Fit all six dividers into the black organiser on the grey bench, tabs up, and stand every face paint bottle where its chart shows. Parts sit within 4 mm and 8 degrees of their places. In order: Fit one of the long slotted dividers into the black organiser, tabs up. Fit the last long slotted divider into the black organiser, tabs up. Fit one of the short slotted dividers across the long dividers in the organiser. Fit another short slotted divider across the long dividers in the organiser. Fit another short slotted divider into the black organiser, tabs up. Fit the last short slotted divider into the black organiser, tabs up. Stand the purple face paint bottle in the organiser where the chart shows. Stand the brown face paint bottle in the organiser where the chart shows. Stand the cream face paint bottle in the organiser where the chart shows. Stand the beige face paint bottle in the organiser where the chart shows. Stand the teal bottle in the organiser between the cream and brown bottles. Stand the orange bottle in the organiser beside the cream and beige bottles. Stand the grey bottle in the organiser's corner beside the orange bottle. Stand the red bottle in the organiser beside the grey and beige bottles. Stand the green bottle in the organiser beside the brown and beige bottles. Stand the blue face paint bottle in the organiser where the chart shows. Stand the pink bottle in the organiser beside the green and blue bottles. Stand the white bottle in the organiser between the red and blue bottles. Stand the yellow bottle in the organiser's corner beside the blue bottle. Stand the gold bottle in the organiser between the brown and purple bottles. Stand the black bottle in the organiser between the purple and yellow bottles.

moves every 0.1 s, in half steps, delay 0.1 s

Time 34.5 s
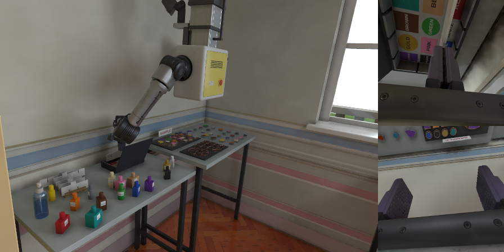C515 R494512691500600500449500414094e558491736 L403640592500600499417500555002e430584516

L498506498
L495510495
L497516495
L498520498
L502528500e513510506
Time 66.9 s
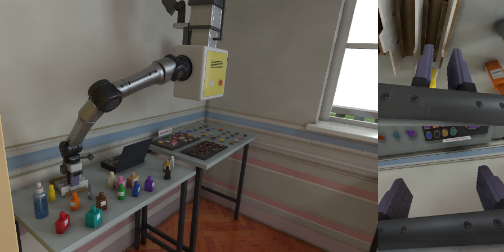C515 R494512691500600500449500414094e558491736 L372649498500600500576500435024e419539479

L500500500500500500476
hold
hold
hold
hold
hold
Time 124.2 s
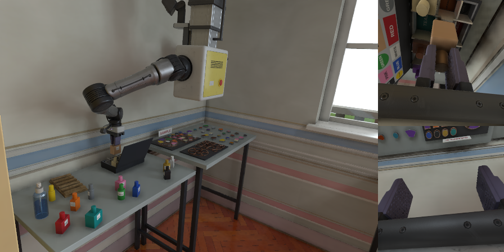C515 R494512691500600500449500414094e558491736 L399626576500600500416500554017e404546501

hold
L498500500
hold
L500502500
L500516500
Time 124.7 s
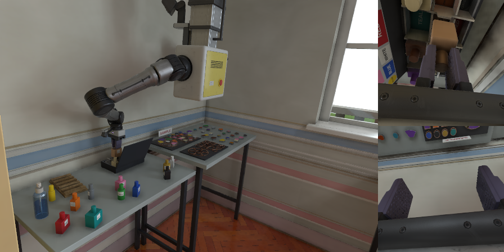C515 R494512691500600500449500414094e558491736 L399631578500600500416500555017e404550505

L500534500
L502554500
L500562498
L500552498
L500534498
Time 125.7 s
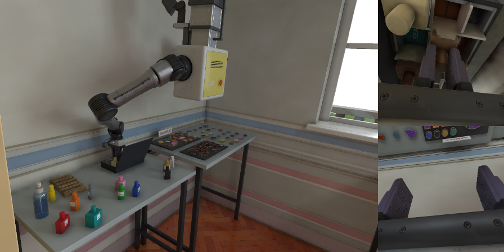C515 R494512691500600500449500414094e558491736 L399646578500600500416500555017e406557509

hold
hold
hold
hold
L498472498500498500527
L498444489
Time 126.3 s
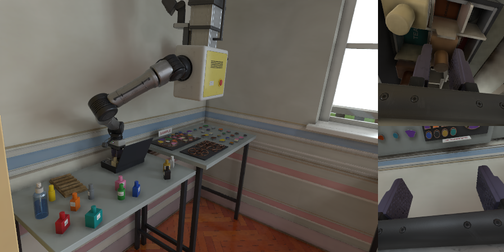C515 R494512691500600500449500414094e558491736 L399645578500600500416500555032e406557509

L493434458500496500500e497448451
L494446424500494500500
L494462399500492500500
L495474393500492500500
L498484392500492500500
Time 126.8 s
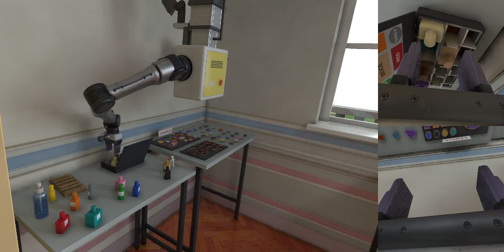C515 R494512691500600500449500414094e558491736 L398632562500600501414500550054e407544495

L502488391500492500500
L509492388500492500500
L514496389500492498500
L518500391498492500500
L520502392498492500500
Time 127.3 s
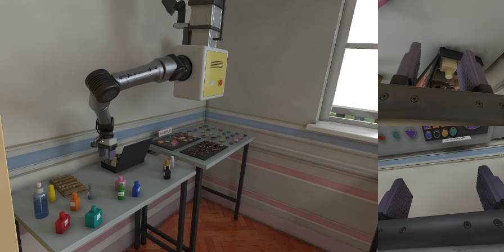C515 R494512691500600500449500414094e558491736 L400629532500600501410500544054e418529476

L524502393500492500500
L524502391500490500500
L526502393500490500500
L524504393500492500500
L524504391500492500500
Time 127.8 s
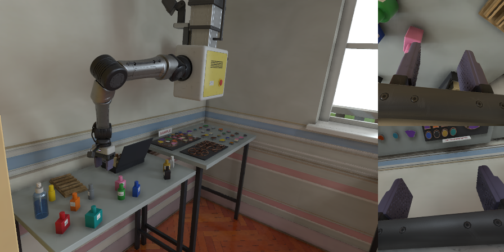C515 R494512691500600500449500414094e558491736 L406630504500600500407500536054e427515467

L522502390500492500500
L522500392500492500500
L520502394498492500500
L517504397498492500500
L516506401500494500500e511492494
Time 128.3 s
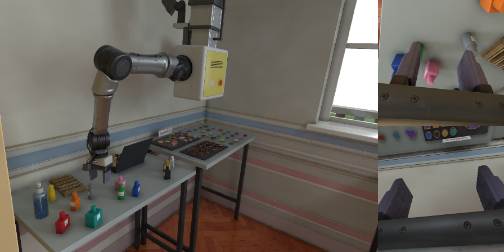C515 R494512691500600500449500414094e558491736 L412630476500600500404500530054e432506464

L514508413500494500500
L511512427500494500500
L510514433500494500500
L507520440500496500500
L507528452500496500500
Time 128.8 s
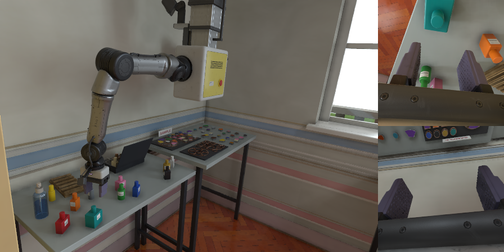C515 R494512691500600500449500414094e558492736 L416633455500600500403500524054e434507463

L507536465500496500500
L502528476
L500514488
hold
hold
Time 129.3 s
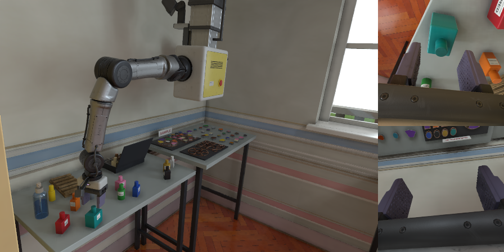C515 R494512691500600500449500414094e558492736 L416639448500600500402500522054e432514464

hold
hold
L499514504498500500460
L499518504498500500460
L497512504500500500460
hold
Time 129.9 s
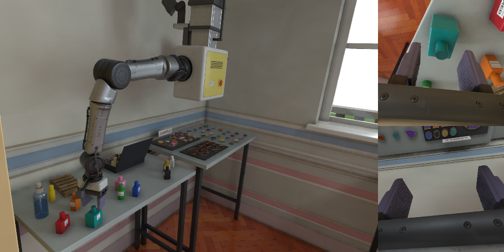C515 R494512691500600500449500414094e558492736 L416642448500600500402500522054e431516465

L500498498500500500460
L500500500500500500460
L500500500500500500465
L500500500
hold
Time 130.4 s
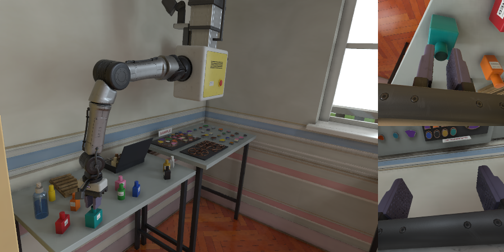C515 R494512691500600500449500414094e558492736 L416642448500600500402500522017e430517465

hold
hold
L500500500500500500530
hold
hold
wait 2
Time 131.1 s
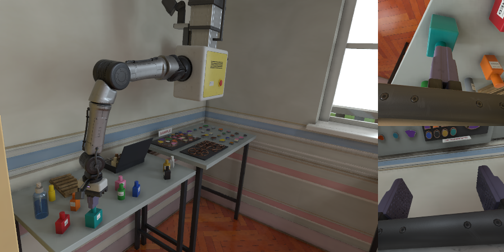C515 R494512691500600500449500414094e558492736 L416642448500600500402500522000e430517465

hold
hold
hold
hold
hold
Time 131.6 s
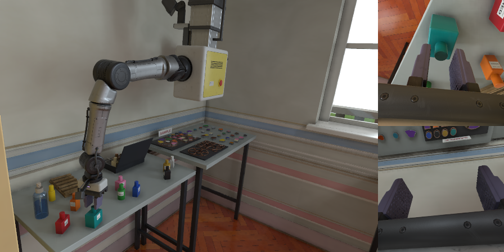C515 R494512691500600500449500414094e558492736 L416642448500600500402500522030e430517465

R500502500 L500502500
R500514500e500514500 L500514500e500514500
R500526500e500528500 L500526500e500528500
R500530500e500532500 L500532500e502532498
R500520500e500520500 L502520498e502520498
L500508500
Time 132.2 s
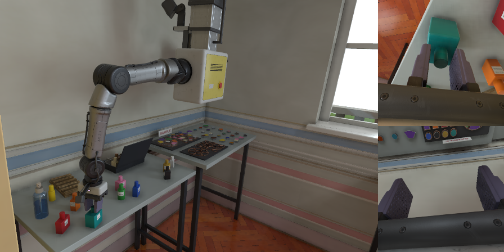C515 R494517691500600500449500414094e558496736 L416646448500600500402500522030e430521465

hold
hold
hold
R500500500
L500500500500500500470
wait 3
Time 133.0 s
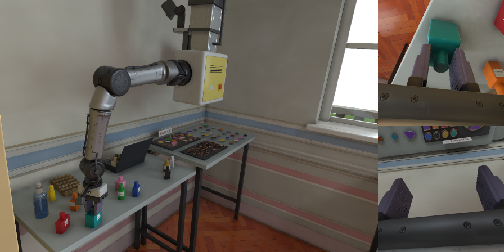C515 R494518691500600500449500414094e558497736 L416647448500600500402500522030e430522465

hold
hold
hold
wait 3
L501484506500502500500
L499468514
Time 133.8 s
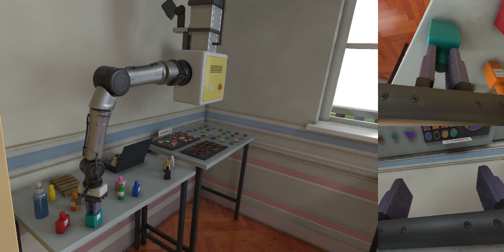C515 R494518691500600500449500414094e558497736 L416647448500600500402500522017e430522465

L497458516500502500500
L496452524500504500500
L493444539500506500500
L488436555500506500500
L485432570500506500500
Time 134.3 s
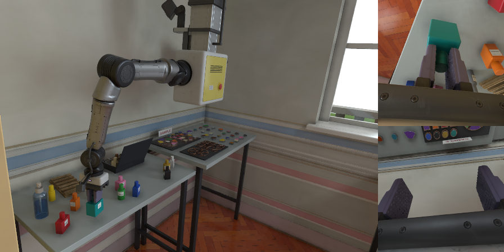C515 R494518691500600500449500414094e558497736 L416636454500600499403500525017e436511462

L483436582502506500500
L481446592502506500500
L480454598500508500500
L477466602500508500500
L477474604502506500500
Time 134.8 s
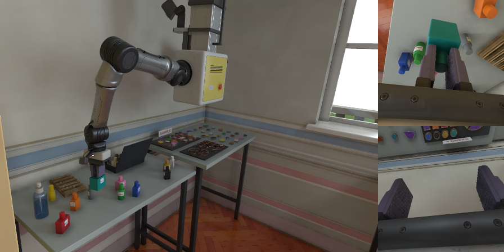C515 R494518691500600500449500414094e558497736 L411621476500600499405500531017e438499462

L478480606502506500500
L480484606500508500500
L482488607500508500500
L484490609500506500500
L488490608500506498500
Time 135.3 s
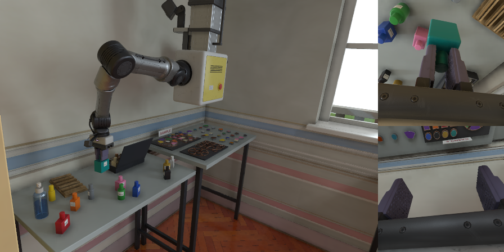C515 R494518691500600500449500414094e558497736 L405615504500600499407500537017e434505463

L490488608502508498500
L494486609502508500500
L498484609500508500500
L502484608500508500500
L507482607500506500500
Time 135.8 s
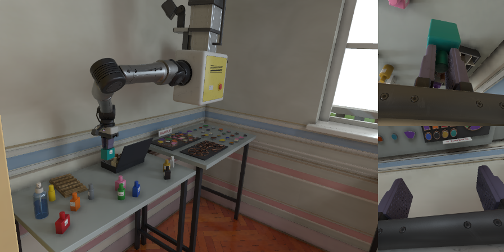C515 R494518691500600500449500414094e558497736 L403612532500600499410501543017e425520468

L513486608500506500500
L515494608502508500500
L518514603502508500500
L519536593500508500500
L519566573500508500500e473574568
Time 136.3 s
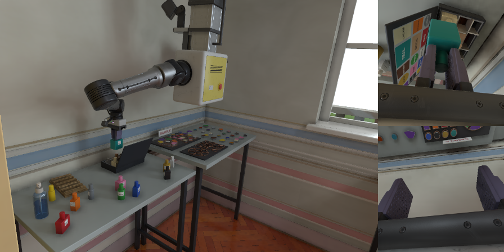C515 R494518691500600500449500414094e558497736 L406610560500600500413500549017e413541482

L513588549500506500500
L508590524500506500500
L504578509
L502548502502504500500
hold
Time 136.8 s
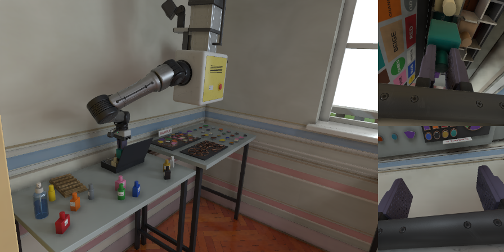C515 R494518691500600500449500414094e558497736 L409630572500600499416501554017e410557495

hold
hold
L498502500
L496510501500498500500
L498522502
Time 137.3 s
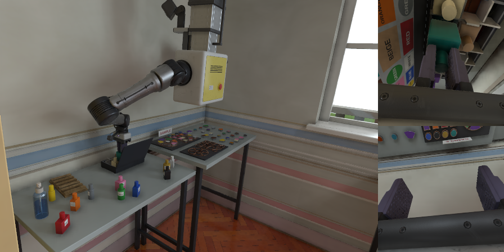C515 R494518691500600500449500414094e558497736 L409633572500600500416500555017e411558496

L500532500
L502542500
L500546498
L500536500
L500524500
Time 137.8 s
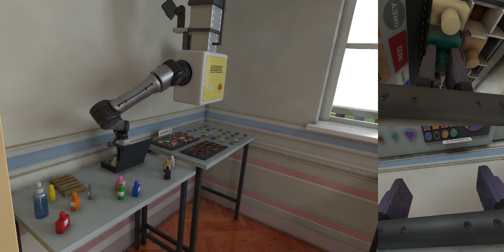C515 R494518691500600500449500414094e558497736 L409643572500600500416500554017e412562498

L498512500
hold
hold
L500500500500500500510
hold
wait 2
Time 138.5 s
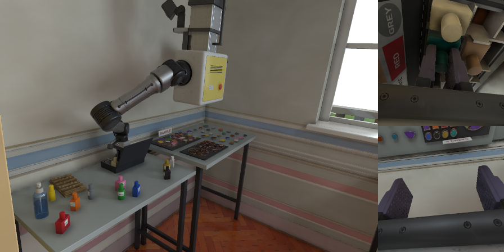C515 R494518691500600500449500414094e558497736 L409645572500600500416500554021e412564499

hold
hold
L500486500
L500462500
L498458500
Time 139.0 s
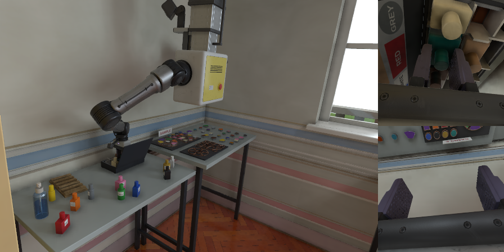C515 R494518691500600500449500414094e558497736 L409643572500600500416500554027e412563498

L498476500
hold
hold
hold
L489476480500496500527
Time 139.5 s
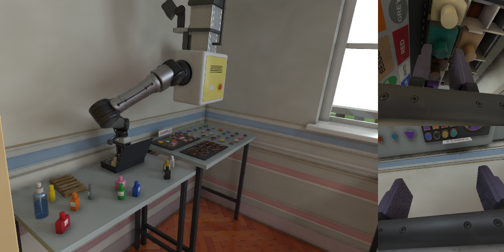C515 R494518691500600500449500414094e558497736 L408639572500600500416500554027e412561497

L480454456500490500500
L467450427498486502500
L462464410500486500500
L462478397500486500500
L463484392500486500500
